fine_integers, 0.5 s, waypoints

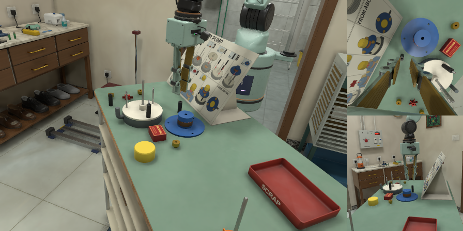R 672 -186 118, 1 -1 -100, 93 -38 1, 30. Camera 1507 66 499, -82 -26 -50, -35 93 8
67176,-18600,11782,25960,17473,112,2983

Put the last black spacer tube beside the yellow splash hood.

76444,-22983,14303,26028,17519,16,2983
